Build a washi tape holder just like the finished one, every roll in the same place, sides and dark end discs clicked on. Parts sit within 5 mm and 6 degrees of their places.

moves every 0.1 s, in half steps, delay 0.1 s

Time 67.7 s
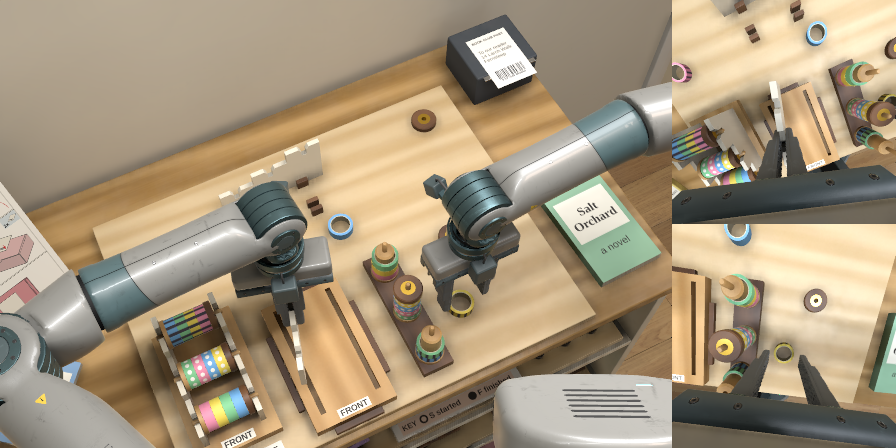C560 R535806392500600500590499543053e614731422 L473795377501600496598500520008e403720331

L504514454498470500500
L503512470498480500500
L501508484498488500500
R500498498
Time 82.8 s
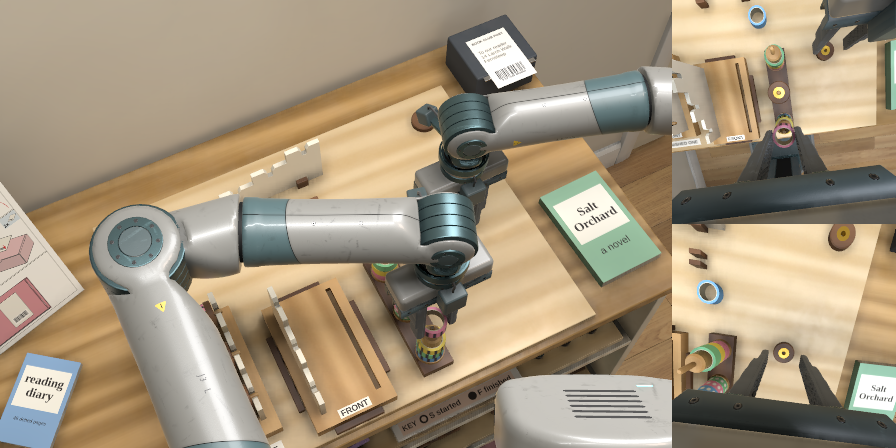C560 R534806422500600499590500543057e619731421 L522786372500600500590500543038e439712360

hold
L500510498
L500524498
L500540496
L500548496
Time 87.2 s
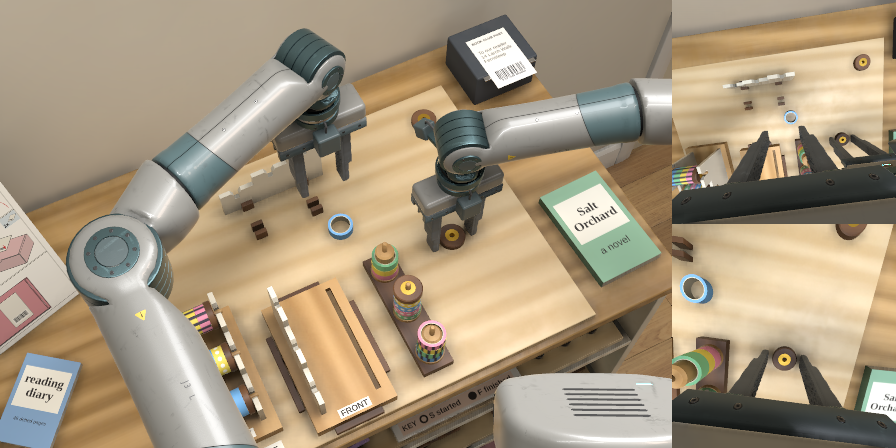C560 R533815422501600500590499543057e617735421 L484778426500600500590500543055e434712357

hold
R500498496500500500470
hold
hold
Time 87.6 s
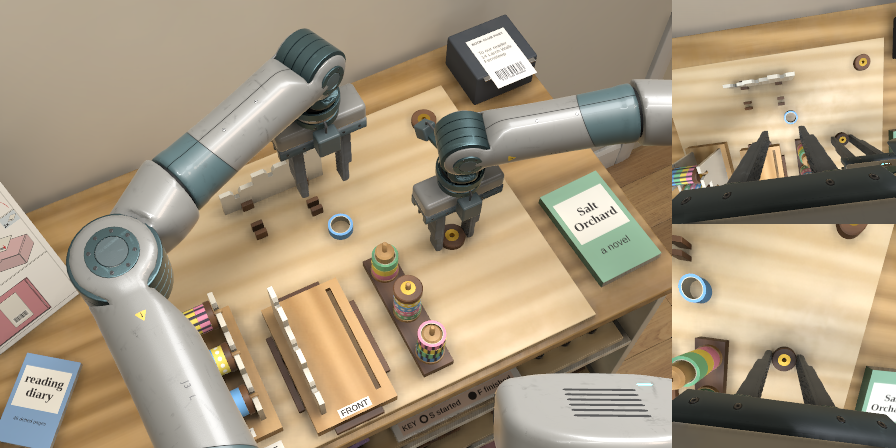C560 R533815422500600500590499543043e617735421 L484778426500600500590500543055e434712357

R498498498
R498490498
R498474498
R495448488
R491422469
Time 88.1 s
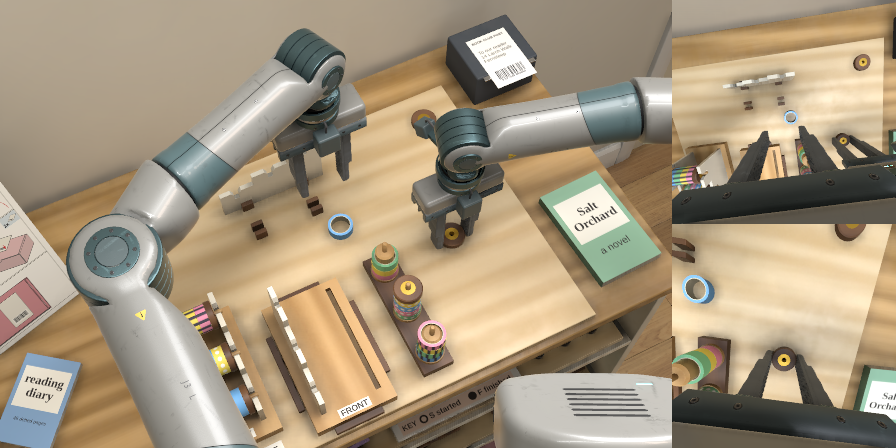C560 R533813422500600500590500543042e617735421 L484778426500600500590500543055e434712357

R485406444
R479406420e473452508
R474416403e461452509 Le504500502
R473426395
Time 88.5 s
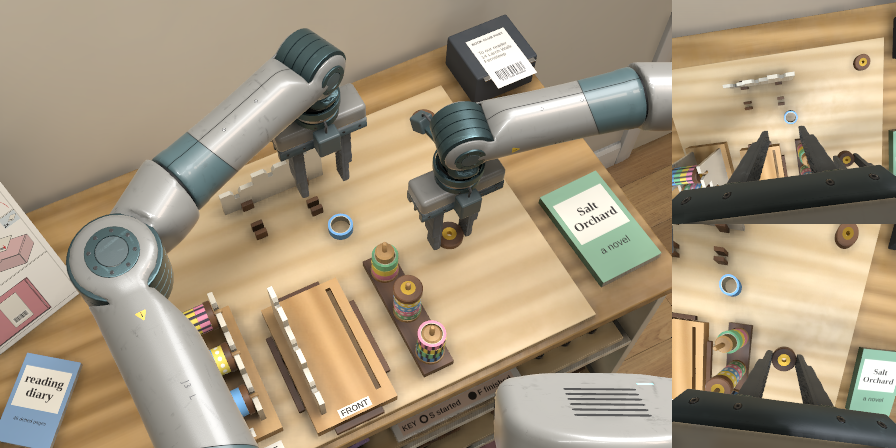C560 R531797412500600501590500543042e615727422 L484778426500600500590500543055e434712357

R471434389
R470438385
R470446385
R469456389
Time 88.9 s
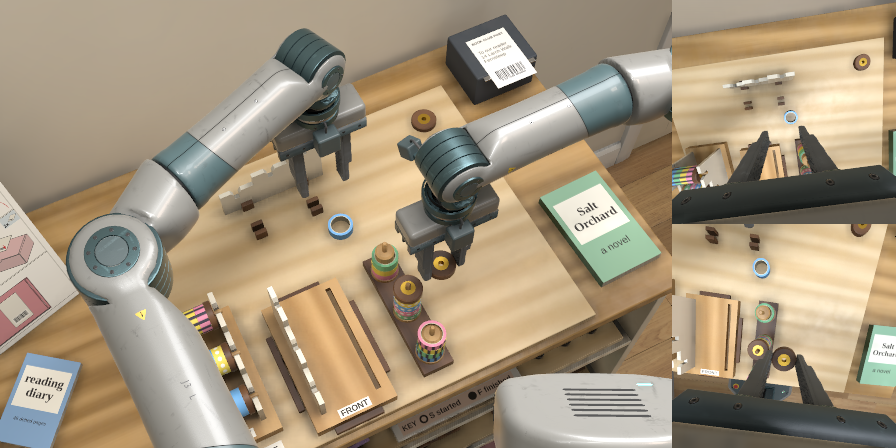C560 R526785392500600501590499543042e605719423 L484778426500600500590500543055e434712357

R476470406e432472500
R482484428
R490494455
R494500475
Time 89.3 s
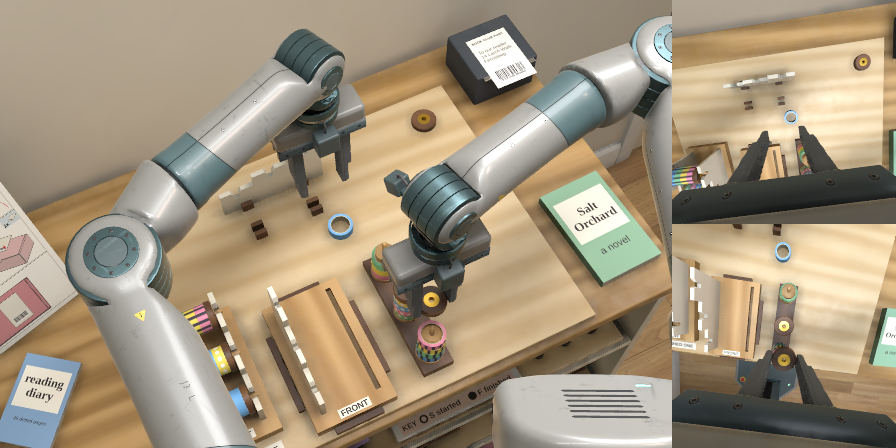C560 R522780377501600501590499543042e592714423 L484778426500600500590500543055e434712357

R497502488
R499502494
hold
hold
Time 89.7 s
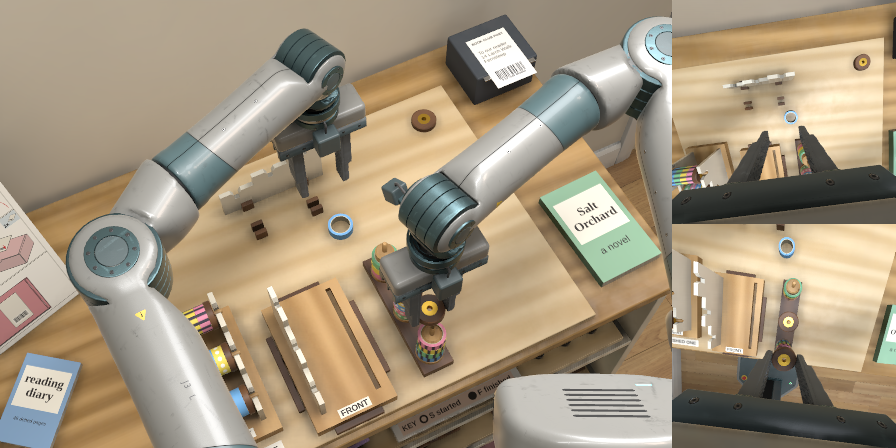C560 R521781375500600500590499543042e590714423 L484778426500600500590500543055e434712357

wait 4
R505512490 L502512498
R507526485500500502500 L506532501
R509540483 L512566501
R507544487 L516594503e513552511
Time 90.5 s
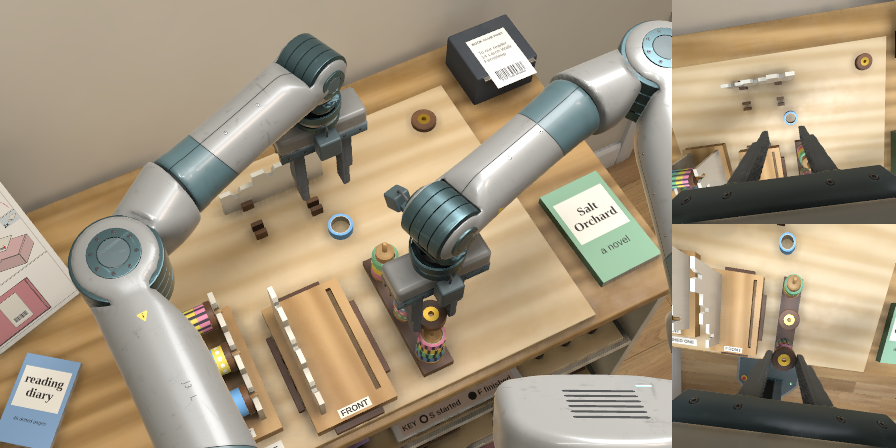C560 R522784373500600500590500543042e590716423 L484781426500600500590500543055e434713357

R505542492 L516608503
R500536496 L516604503
R500534496 L512580501
R500532498 L510554499
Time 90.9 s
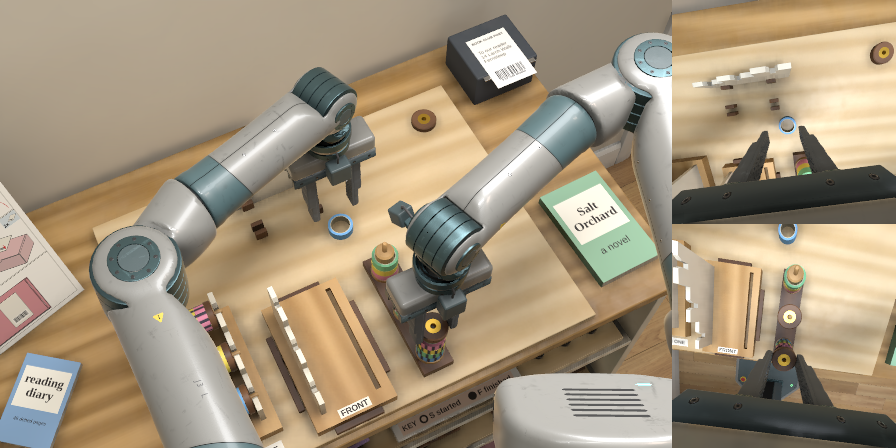C560 R522792372500600500590500543042e590721423 L487800427500600499590500543055e436723359

R500528498 L506530499
R500522498 L504516498
R500518498
R500518498
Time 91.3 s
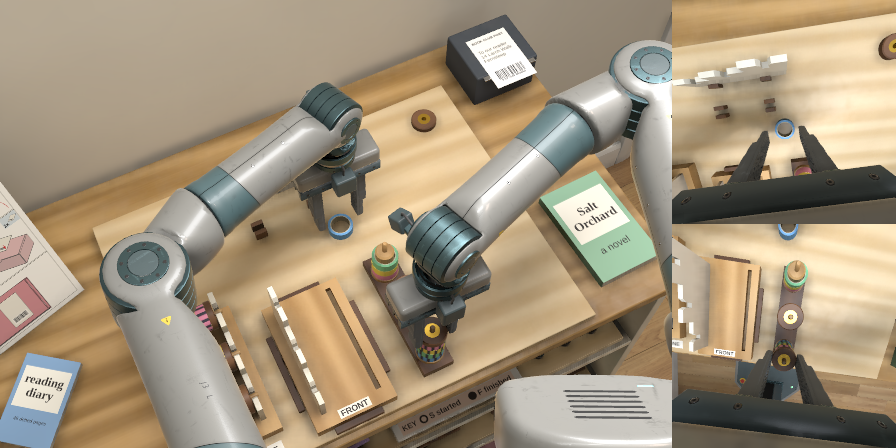C560 R522795372499600500590500543043e589725423 L488806427500600500590500543055e438728360

hold
hold
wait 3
R500504498
R500496498
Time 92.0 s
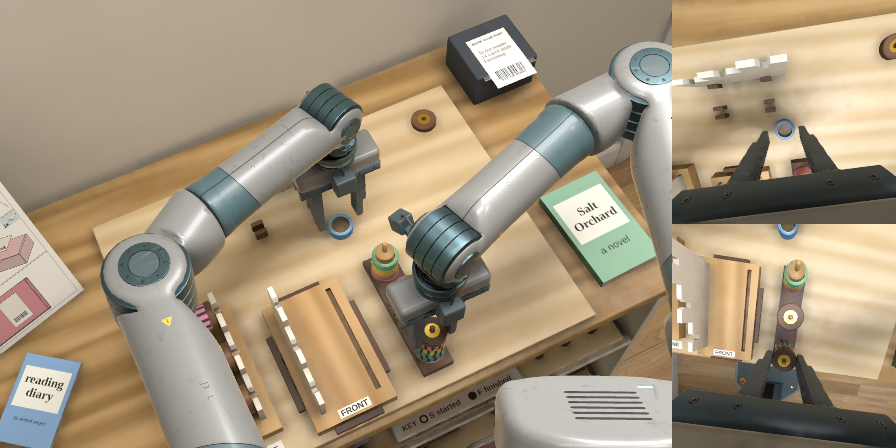C560 R522795372499600500591500542042e590725423 L488806427500600500590500543055e438728360

R500494498
hold
hold
hold
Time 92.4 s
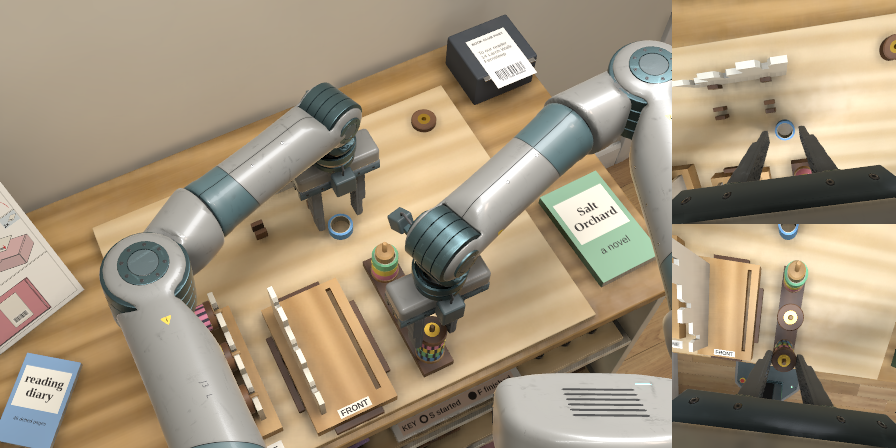C560 R522795372500600500590500543042e590725423 L488806427500600500590500543055e438728360

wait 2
R500500498
R500502498500500500513
hold
R500502498
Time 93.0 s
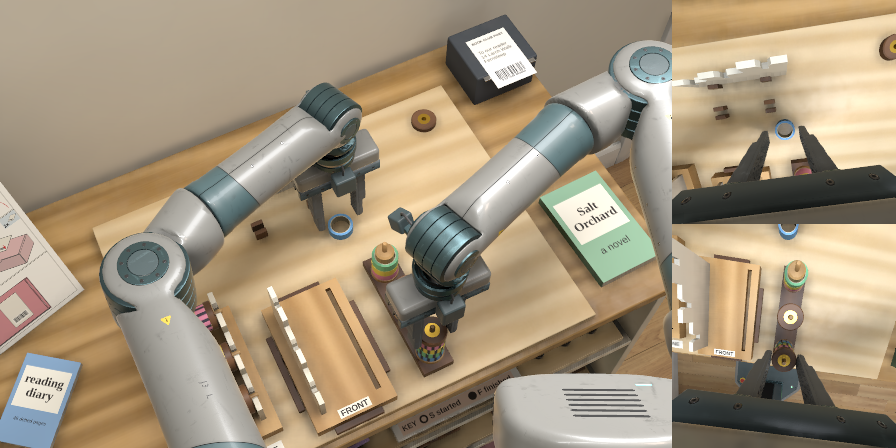C560 R522795372499600500590500543055e590725423 L488806427500600500590500543055e438728360

hold
R500496498
R500482498
R500464502
